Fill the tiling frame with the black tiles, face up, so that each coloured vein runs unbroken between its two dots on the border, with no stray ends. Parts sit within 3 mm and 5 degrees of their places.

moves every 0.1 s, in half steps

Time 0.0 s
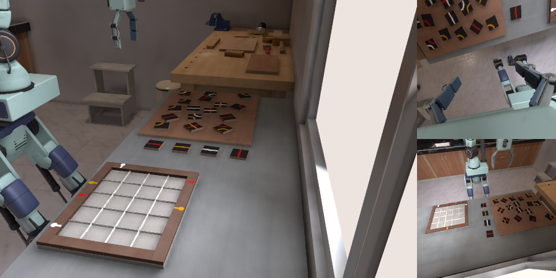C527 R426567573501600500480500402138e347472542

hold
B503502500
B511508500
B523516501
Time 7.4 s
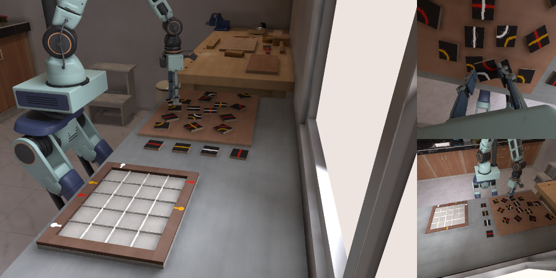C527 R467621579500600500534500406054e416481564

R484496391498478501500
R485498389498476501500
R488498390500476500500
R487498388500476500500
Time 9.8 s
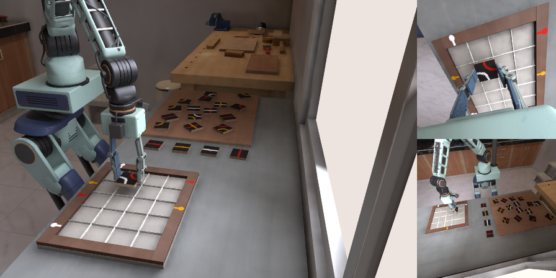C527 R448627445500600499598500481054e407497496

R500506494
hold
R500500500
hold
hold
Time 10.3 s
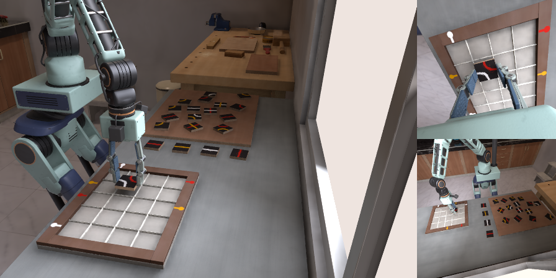C527 R448628444500600498598500482054e407498495

R496510501499502498500
R492518503499502496500
R494522502
R498518501
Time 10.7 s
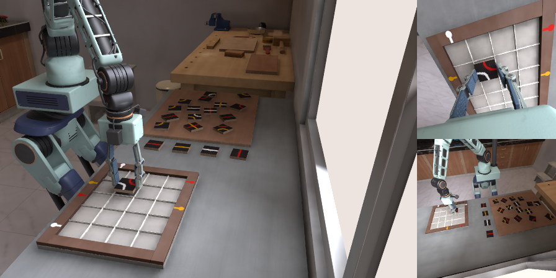C527 R447631445501600498598498481054e407499494

R500514500
R500508500
hold
hold
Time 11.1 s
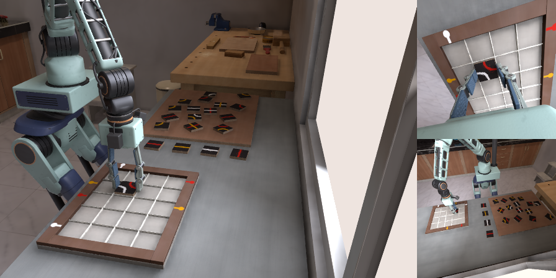C527 R447633445501600498598499481054e407500493

R500500500502500499510
hold
R500500500500500500500
hold
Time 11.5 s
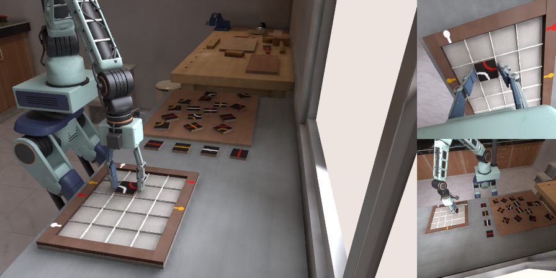C527 R447633445501600499598498481064e407500493

hold
hold
hold
R500486500500500500506
R501470504
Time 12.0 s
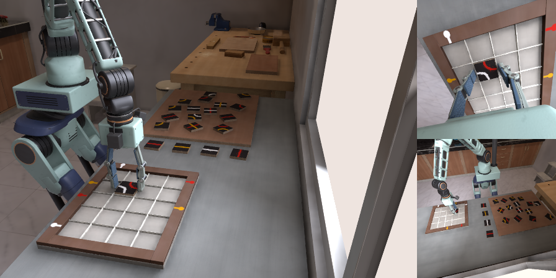C527 R447632445501600498598499481064e407499494

R509458520502500499500
R517456538504500501500
R531462559506500500500
R540470579506500500500
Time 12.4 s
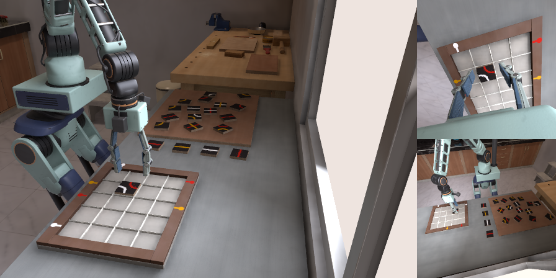C527 R451623452502600501598499481070e406494499

R545482588506500500500
R545488588508500499500
R544494586508500499500
R546498590508500499500
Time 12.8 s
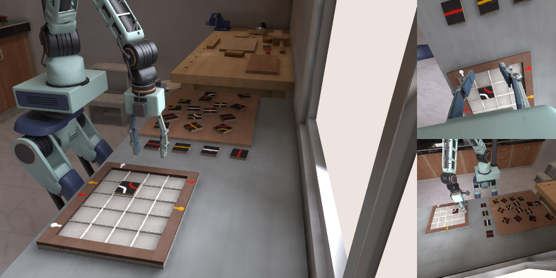C527 R460620471502600506598499481070e409490507

R546502590508500499500
R545506588506500500500e526498527
R544510586506500500500e530502526
R544516586508500499500e530506519
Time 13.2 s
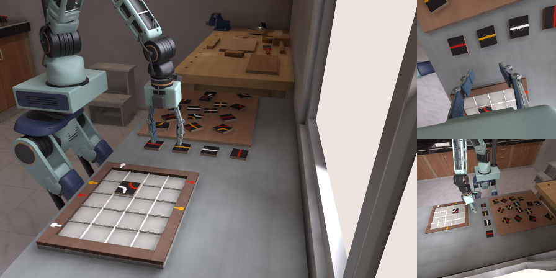C527 R471621491502599510598500481070e414489513

R541522581508500497500
R538528574508500497500
R529532560
R520536540504500501500
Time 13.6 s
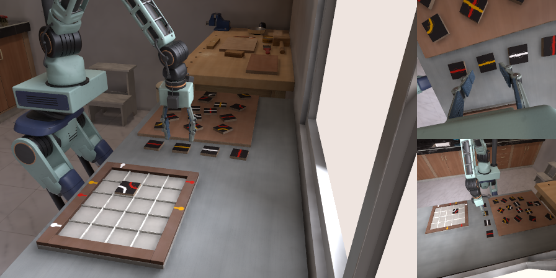C527 R479627507503599515598500481070e421492515

R512528521504500499500
R505520509
R501510502
hold
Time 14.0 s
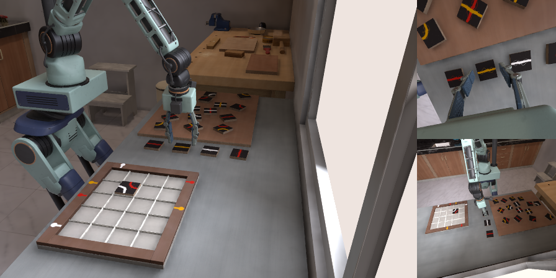C527 R480632510503599517598500481070e424495514

hold
hold
hold
R497510499
R496520499
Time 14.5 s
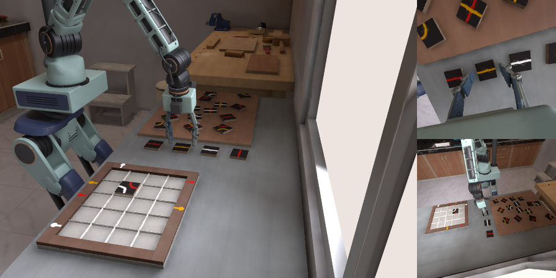C527 R480633510504599517598500481070e424496513

R497520499
R499512498
hold
R500502500
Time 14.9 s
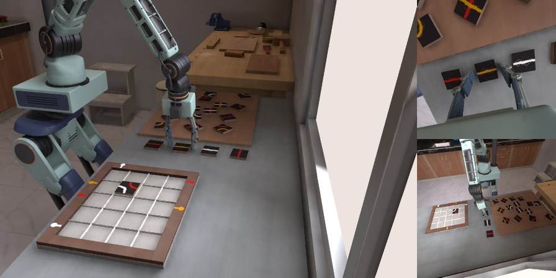C527 R480636509504599517598500481070e425497512

R500500500500500500478
hold
R500500500
hold
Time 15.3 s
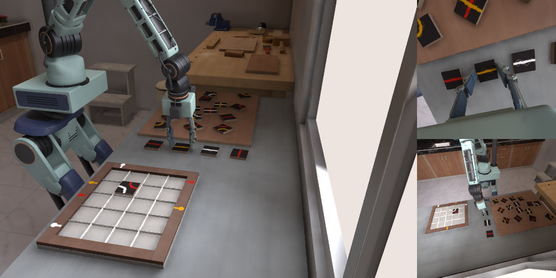C527 R480636509504599517598500481054e425497512

hold
hold
R500500500500500500493
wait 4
R500488500
